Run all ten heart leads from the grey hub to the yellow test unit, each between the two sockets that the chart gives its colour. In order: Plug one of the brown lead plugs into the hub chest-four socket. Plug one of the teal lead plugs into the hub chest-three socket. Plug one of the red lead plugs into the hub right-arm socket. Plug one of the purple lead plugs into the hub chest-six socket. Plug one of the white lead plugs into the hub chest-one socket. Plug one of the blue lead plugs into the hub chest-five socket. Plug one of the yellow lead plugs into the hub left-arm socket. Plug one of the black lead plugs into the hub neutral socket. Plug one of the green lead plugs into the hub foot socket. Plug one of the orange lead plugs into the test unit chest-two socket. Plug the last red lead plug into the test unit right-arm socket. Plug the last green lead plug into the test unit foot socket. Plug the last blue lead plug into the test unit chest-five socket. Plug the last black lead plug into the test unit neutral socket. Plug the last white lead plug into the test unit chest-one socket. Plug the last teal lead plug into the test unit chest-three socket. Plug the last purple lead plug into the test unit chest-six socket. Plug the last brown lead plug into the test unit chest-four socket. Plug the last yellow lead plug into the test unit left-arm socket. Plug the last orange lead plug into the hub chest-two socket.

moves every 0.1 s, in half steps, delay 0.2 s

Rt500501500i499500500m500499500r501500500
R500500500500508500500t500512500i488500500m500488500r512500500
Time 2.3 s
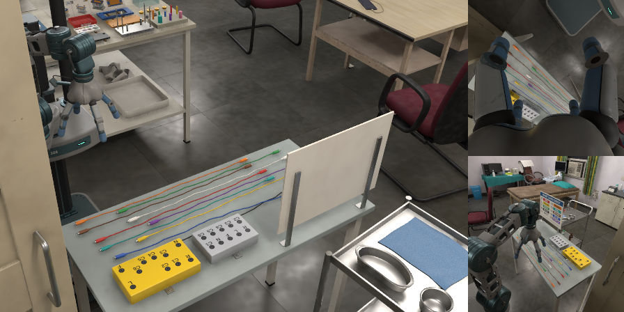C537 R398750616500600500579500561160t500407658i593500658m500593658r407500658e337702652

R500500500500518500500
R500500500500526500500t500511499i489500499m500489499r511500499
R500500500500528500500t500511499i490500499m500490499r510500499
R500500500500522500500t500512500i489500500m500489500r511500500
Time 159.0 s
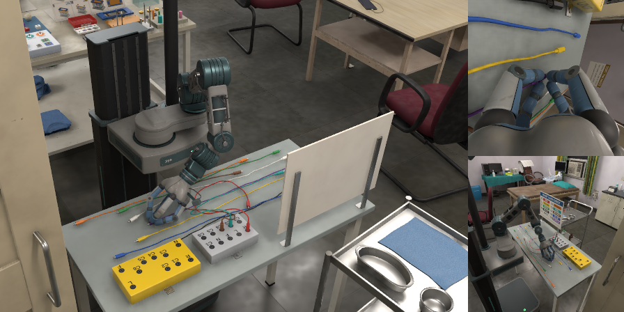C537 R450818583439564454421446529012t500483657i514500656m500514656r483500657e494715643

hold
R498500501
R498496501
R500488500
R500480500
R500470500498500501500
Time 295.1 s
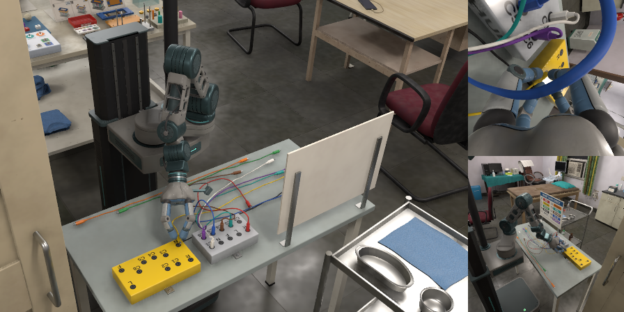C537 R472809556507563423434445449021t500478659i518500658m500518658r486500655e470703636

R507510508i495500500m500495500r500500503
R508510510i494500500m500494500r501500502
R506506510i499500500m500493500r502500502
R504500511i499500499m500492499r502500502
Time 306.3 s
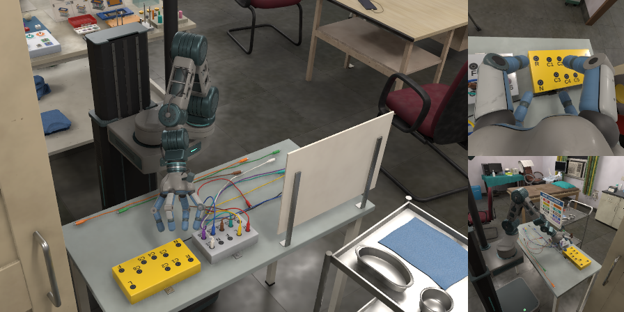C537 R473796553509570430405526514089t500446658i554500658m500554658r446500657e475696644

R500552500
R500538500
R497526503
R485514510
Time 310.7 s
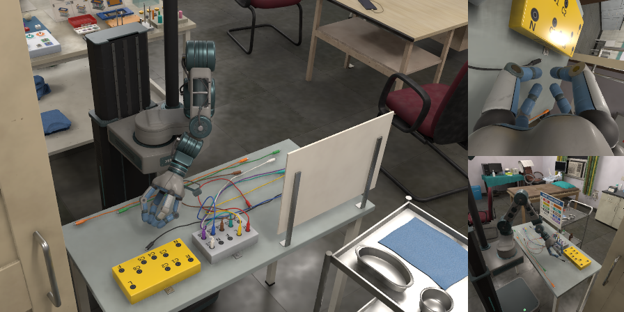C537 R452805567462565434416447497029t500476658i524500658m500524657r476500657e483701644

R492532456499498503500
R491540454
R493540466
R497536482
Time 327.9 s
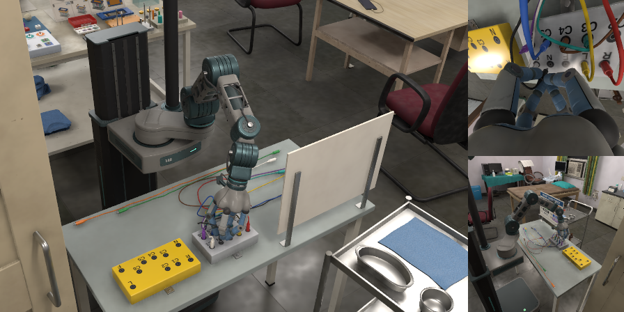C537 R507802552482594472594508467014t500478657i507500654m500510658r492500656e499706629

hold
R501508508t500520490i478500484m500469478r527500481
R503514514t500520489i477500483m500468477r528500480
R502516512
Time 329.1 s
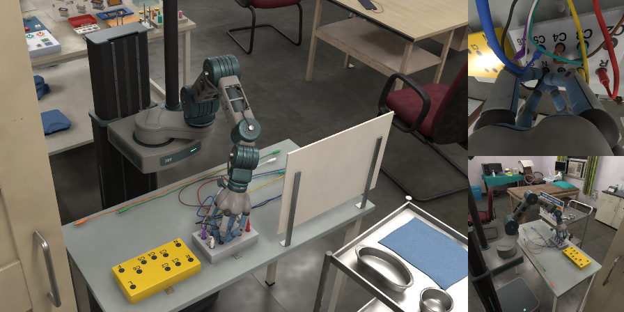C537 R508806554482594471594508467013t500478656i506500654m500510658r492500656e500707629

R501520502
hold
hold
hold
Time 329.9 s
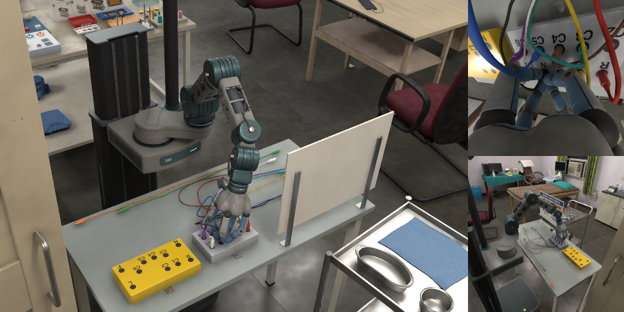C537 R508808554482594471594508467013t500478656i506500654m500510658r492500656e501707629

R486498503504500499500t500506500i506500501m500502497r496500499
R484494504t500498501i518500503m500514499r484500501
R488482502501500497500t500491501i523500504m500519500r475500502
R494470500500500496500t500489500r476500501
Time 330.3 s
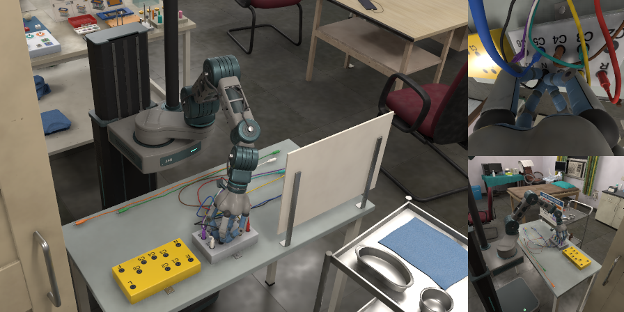C537 R507807554483594472594508468015t500477657i507500654m500512657r490500656e500707629

R497456499502498489500t500493500i512500501r488500500
R497448499504498481500t500499499i507500500r499500500
R496438500505498474500t500501500i502500500
R496432500506496470500t500501500
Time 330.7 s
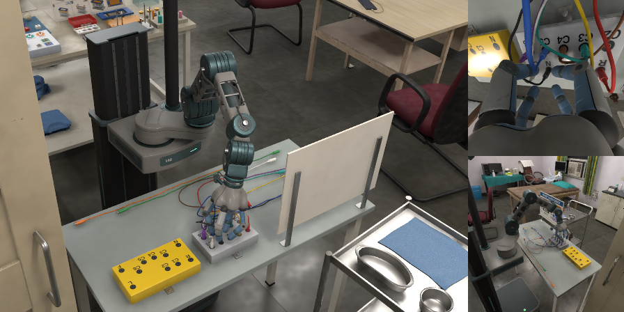C537 R506802555486595473595504468042t500468658i529500657m500529657r466500657e497703631

R495428498505496468500i499500500r502500500
R491432499504498471500t500506500i495500500m500494500r505500500
R469452510498512479500t500512500i488500500m500488500r511500500
R443474520494528485500t500512500m500488500r511500500
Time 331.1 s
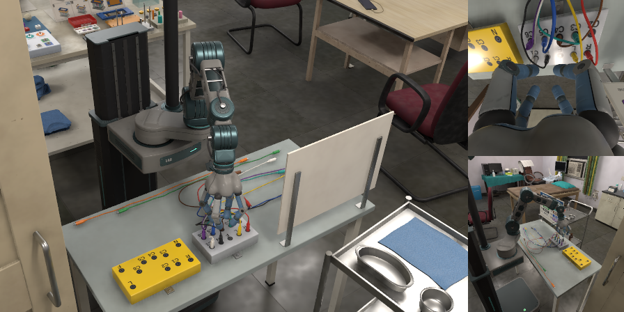C537 R506788554506597475594487470042t500469657i531500657m500531657r469500657e488697636

R423490529491542488500t500505500i489500500m500495500r511500500
R413498531491548487500t500504500i495500500m500495500r505500500
R412502532491552487500t500501500i499500500m500499500r501500500
R415504530491552487500t500507497i493500496m500490496r507500496
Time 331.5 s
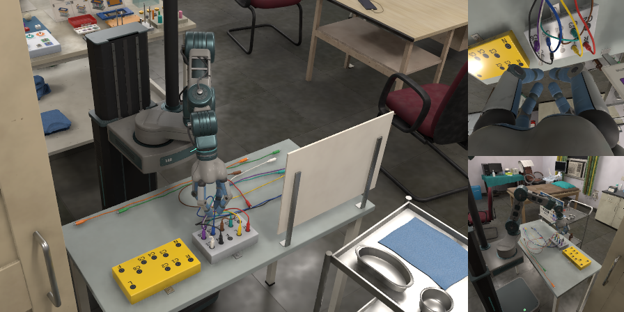C537 R496781558513594470585474455019t500481658i520500657m500520658r480500657e482693645

R420506531491552488500t500501500i499500500m500499500r501500500
R423508528491554488500t500505498i492500497m500492497r508500497
R423510528491554488500t500508496i487500493m500487493r513500493
R425510527493552488500t500511494i483500491m500484491r516500491
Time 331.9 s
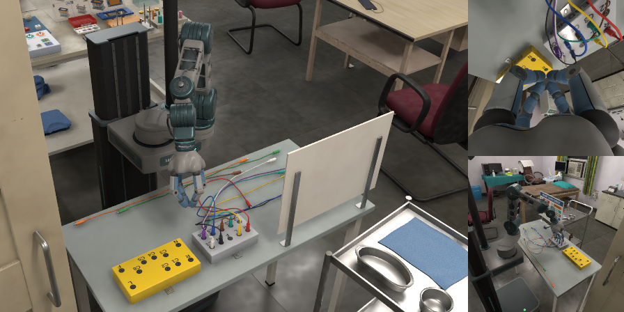C537 R478782564509591458560462430009t500486656i515500656m500514656r485500656e480691655

R425512527495552487500t500496503i505500503m500505503r495500503
R426512526495554487500t500495503
R426514526496554489500i505500503r495500503e495502510
R426516526498554490500
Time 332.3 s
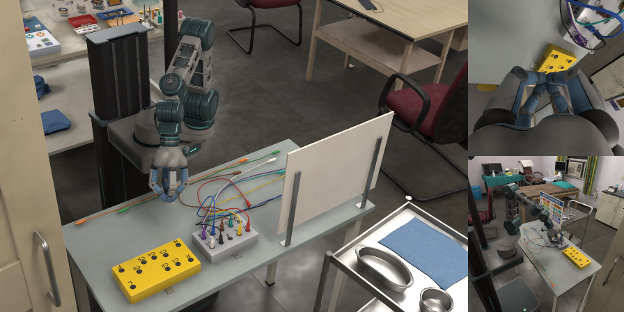C537 R462784570500588452526453415004t500488655i511500655m500511655r489500654e480690661

R425516527499554492500m500501500
R424518525499554492500
R424522525502554493500
R423524528502554493500
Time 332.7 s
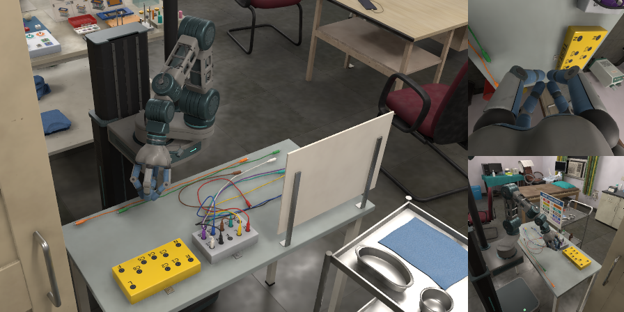C537 R446787576488587452488451414012t500484657i516500657m500516658r484500657e479691661

R422530526502556495500
R420536526504556494500
R420548526504554494500
R421558524503550497500
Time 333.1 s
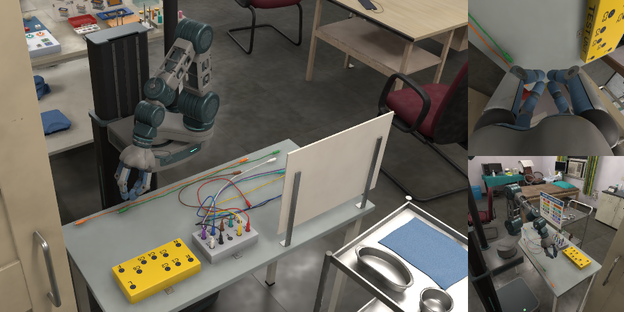C537 R429792582475588460452453426013t500484658i516500657m500516657r484500657e477691656

R443564520504534499500
R468560512503514501500
R487538505
R496512501501500502500
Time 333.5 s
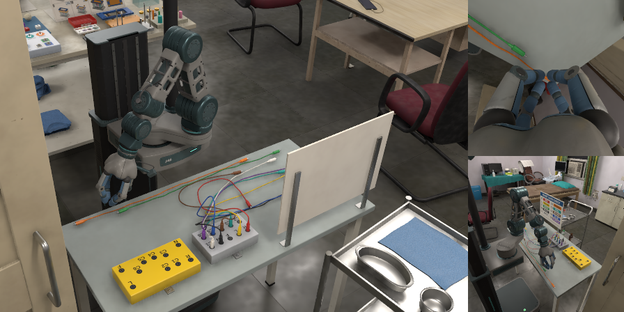C537 R414804587466590473429457445013t500484658i516500657m500516657r484500657e468693643

hold
hold
hold
R500526500
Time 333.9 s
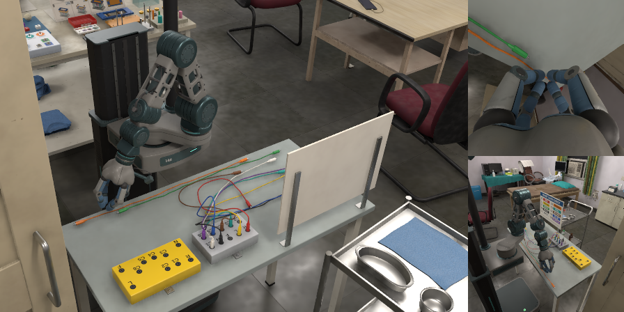C537 R412808588465590474428456446013t500484658i516500657m500516657r484500657e465694639

R500550500
R500554500
R499536503
R494518511
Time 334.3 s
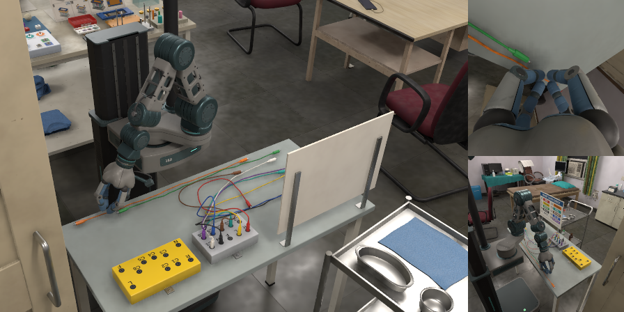C537 R412814588465590474428457446013t500484658i516500657m500516657r484500657e463696636

R485506521
R480500525
R481498524t500494500i506500500m500506500r494500500
R492486512t500492500i508500500m500508500r492500500
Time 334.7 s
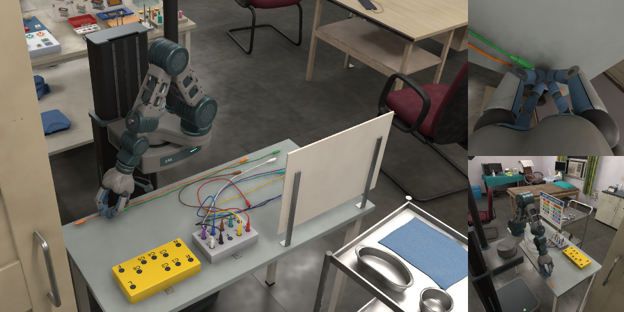C537 R411819590465590474428456446012t500484657i516500657m500516657r484500657e459698633

R501472502t500493500
R519456493r496500500
R531448490i502500500
R523464493
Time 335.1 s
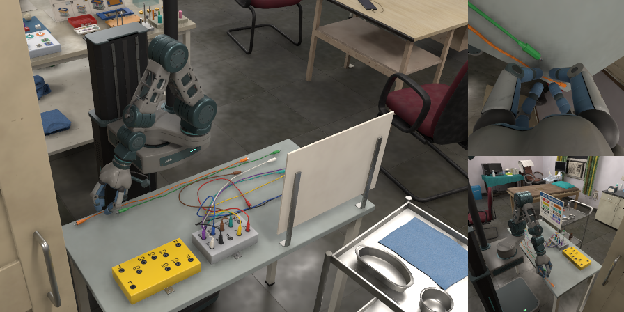C537 R409816593465590474428456446026t500477657i522500657m500522657r478500657e460696636

hold
R499500498
hold
hold
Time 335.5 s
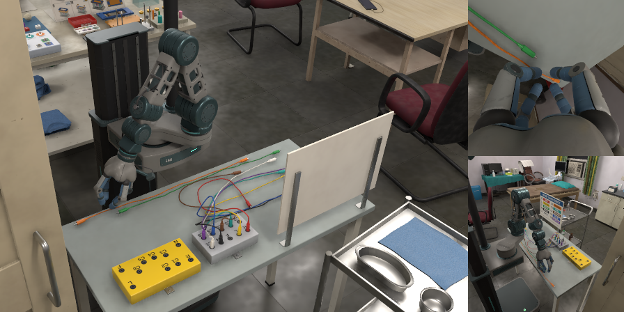C537 R413808591465590474428456446029t500476657i524500658m500524657r476500657e466693641

R501486502493510503500
R504474505484520504500e523498538
R515468511475526507500e530498557
R522470519469532508500e530498561
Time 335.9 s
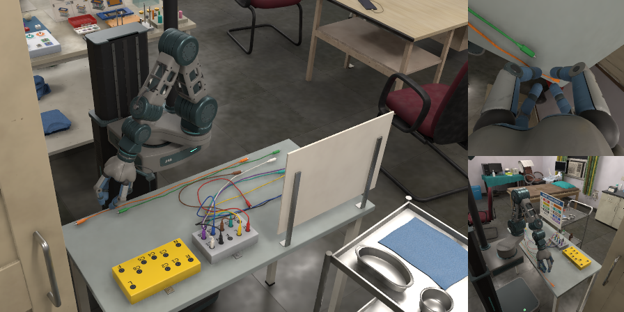C537 R413808591464589473427455448029t500476657i524500658m500524657r476500657e467693642

R526478524466534507500e526498556
R529488525465534505500e521502548
R532496528465534503500e516504535
R535502529464534501500e514508520
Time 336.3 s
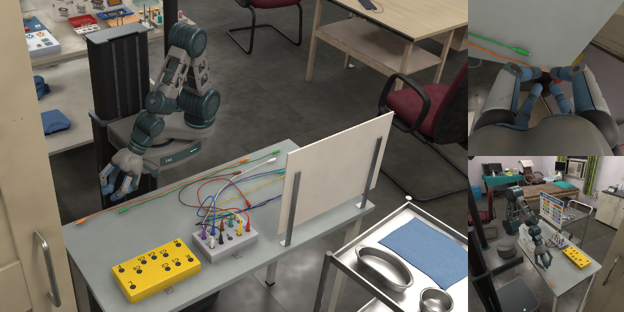C537 R416801594453581465421444476029t500476657i524500658m500524657r476500657e473693654

R535508529463534499500e513514506
R536514527464532497500e516522496
R528520523471524496500e517526487
R520524518480514497500e515524479
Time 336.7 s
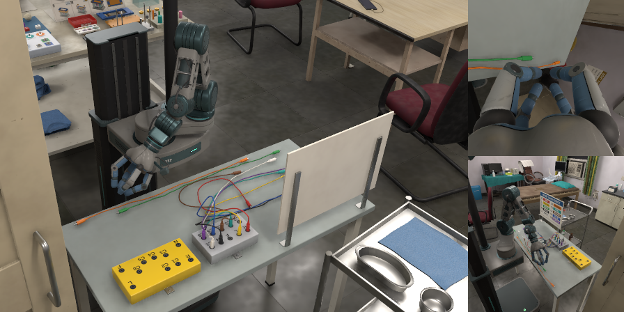C537 R423801600443570458420441510029t500476657i524500658m500524657r476500657e476694659

R512518508e509518486
R505508502496504500500e504510499
R501502502e500508506
Re498504507
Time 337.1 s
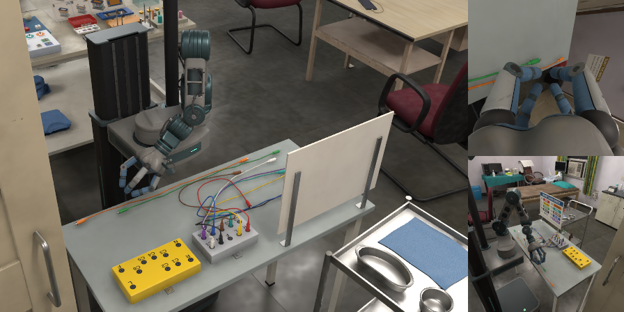C537 R428805604439565454421446528029t500476657i524500658m500524657r476500657e479699657

hold
hold
hold
R492508486
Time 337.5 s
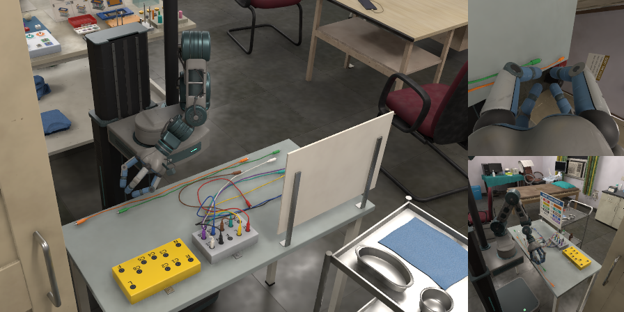C537 R428805604439564454421446530029t500476657i524500658m500524657r476500657e479700658

R483518472e489520472
R477532462503502501500
R477540462
R485542472500502500500
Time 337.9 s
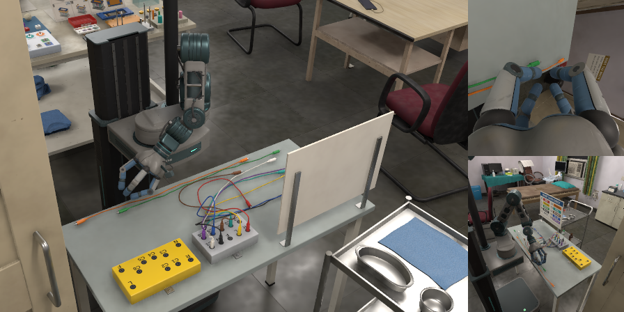C537 R426807601439564454421446530029t500476657i524500658m500524657r476500657e478702655

R490536485
R496526495
R500520500
R500512500
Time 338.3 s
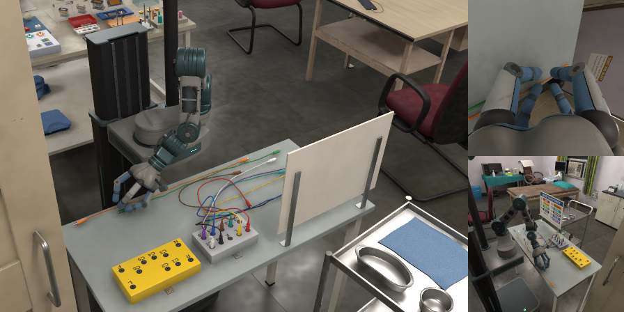C537 R423815595438564456422445531029t500476657i524500658m500524657r476500657e476709644

R500506500t500504500i495500500m500495500r505500500
R500506500
R500508500t500503501i495500500m500495500
Rt500499501r499500501
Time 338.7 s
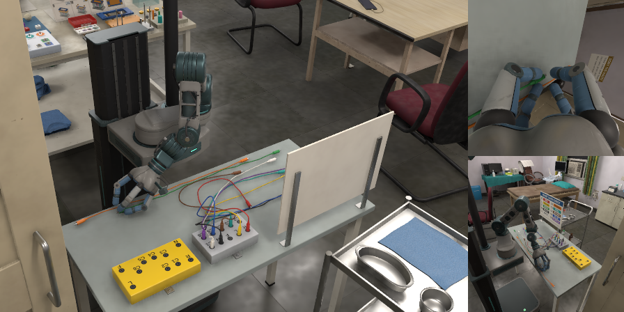C537 R422818595438564455422446531026t500478657i523500658m500523657r478500657e476711642

R498506501t500501499i496500498m500496498r503500499
R498508501
hold
Rr501500499
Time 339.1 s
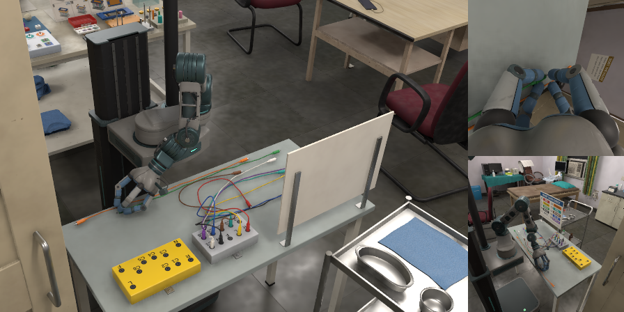C537 R423818595438564455422446531017t500482657i518500657m500518657r482500657e476711641

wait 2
R501502502
R501498502
R501490502
R500480500
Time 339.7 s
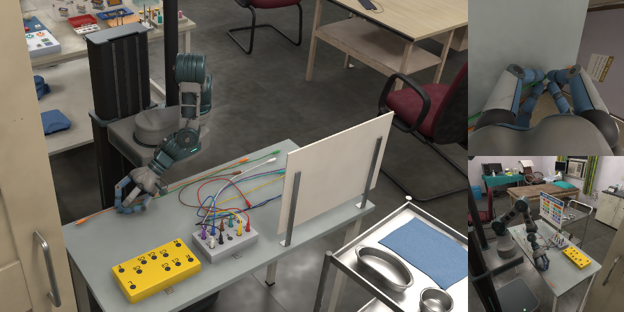C537 R422818595438564455422446531015t500482656i516500656m500516656r482500656e476711641

R500470500
R498466501
R500476500r503500499
hold
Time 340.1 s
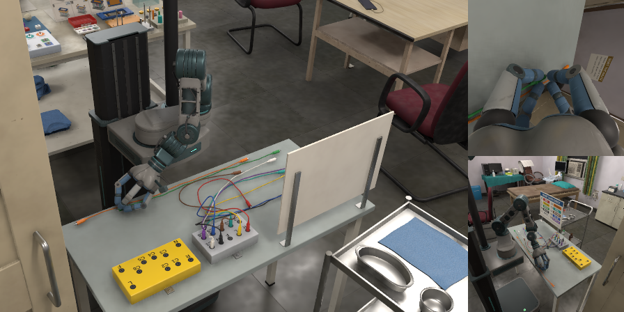C537 R423815595438564455422446531015t500481656i516500656m500516656r482500656e476708644

hold
hold
hold
R516480485499490498500
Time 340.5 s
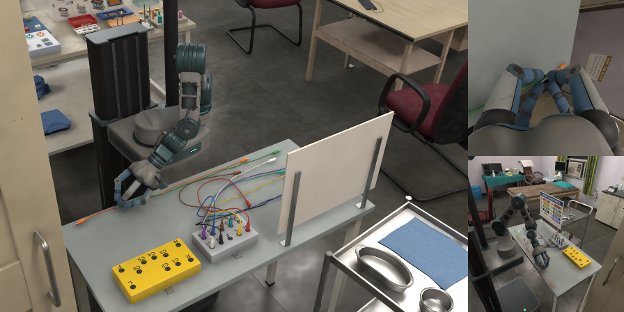C537 R423812595438564456422446531016t500481656i516500656m500516656r482500656e476706647

R533462470499478496500
R552458456500462496500i499500500
R563468446503450497500r503500499e484476558
R567476440502444499500t500502499i498500499m500498499r504500498e478486549
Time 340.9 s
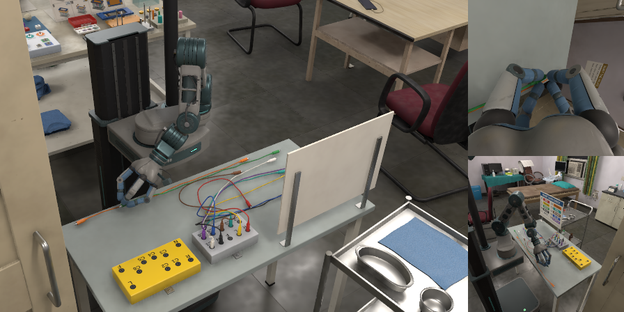C537 R427807591444565449418447522016t500481656i516500656m500516656r482500656e476703651

R566480443502444499500t500503499i497500499m500497499r505500498e477490530
R566484443503444501500t500504499i496500498m500496498r506500497e482490509
R568490442501442504500t500504498i496500498m500496498r507500497e486492491
R571494440498442505500t500505498i496500498m500496498r508500496e487500477
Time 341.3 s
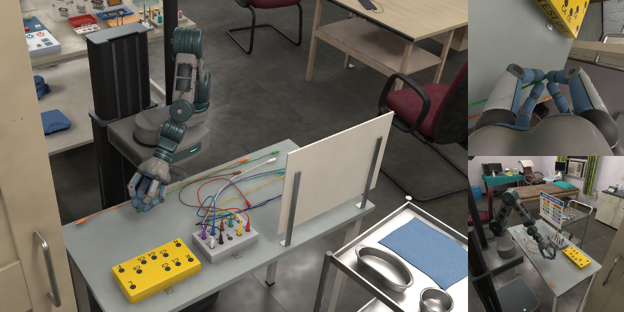C537 R442802579467567433416447489013t500482656i514500655m500514655r482500656e473699660

R576496436496444506500e488506464
R589502429496450501500e496510444
R594510427497460497500r508500497e502516433
R578526446497476493500
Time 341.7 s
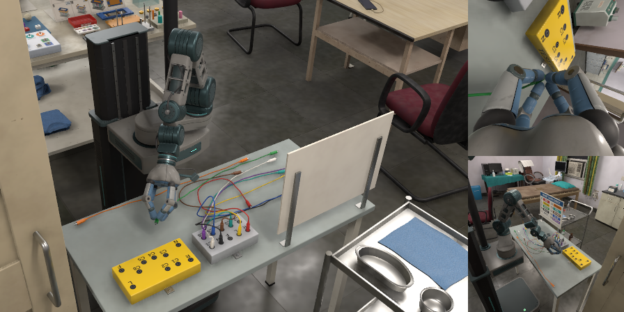C537 R457800566493565424429443458010t500483656i511500654m500512654r483500656e471699656

R555536475499488492500
R528532494
R510522498t500503499i499500500m500499500r506500497
Rt500501499i503500501m500502501r503500498
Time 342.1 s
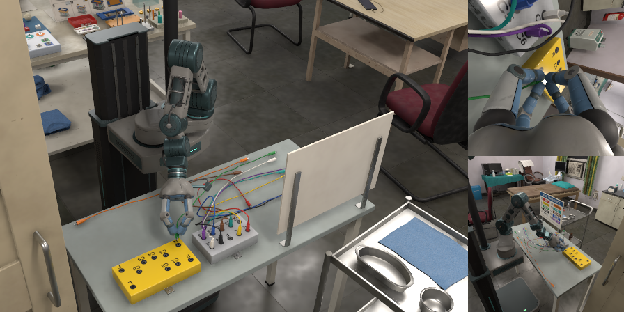C537 R472806556507564423434445448010t500482656i511500654m500512654r483500656e472702644

Rt500501500m500503502r502500499
Ri503500501
hold
Rm500501500
